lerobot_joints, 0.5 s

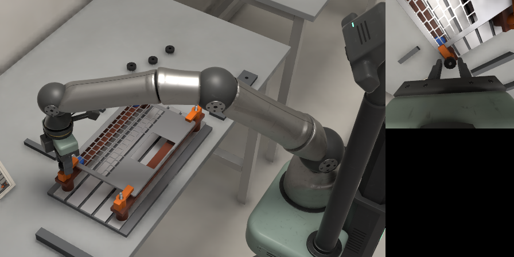R joints -43 45 -15 61 11 76 147, 570 375 102, 0 0 -100, -89 46 0, 39. Torso joints 448. Base. Camera -191 1128 1349, 32 -60 -73, -85 -52 5
{"j1.pos": -43.1, "j2.pos": 45.0, "j3.pos": -15.4, "j4.pos": 60.7, "j5.pos": 11.3, "j6.pos": 75.8, "j7.pos": 146.5, "grip.pos": 35, "t1.pos": 448.1, "forward.pos": 0.0, "left.pos": 0.0, "turn_left.pos": 0.0}

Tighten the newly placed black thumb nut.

{"j1.pos": -37.5, "j2.pos": 44.3, "j3.pos": -4.3, "j4.pos": 60.7, "j5.pos": 3.0, "j6.pos": 75.2, "j7.pos": 95.3, "grip.pos": 35, "t1.pos": 448.1, "forward.pos": 0.0, "left.pos": 0.0, "turn_left.pos": 0.0}
